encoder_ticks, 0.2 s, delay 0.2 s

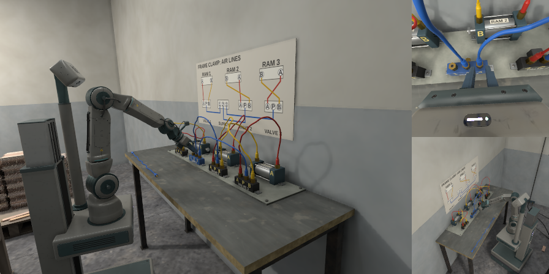R joints -29 0 -6 124 -30 14 36, 536 167 96, 69 15 -71, 22 -97 1, 23. Torso joints 288. Base. Camera 227 -1091 429, 28 94 -20, 95 -30 -4
1723,2047,1978,3456,1702,2207,2459,23,288,0,0,2048

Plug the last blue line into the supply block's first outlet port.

1689,1995,2025,3473,1597,2392,2401,23,288,0,0,2048
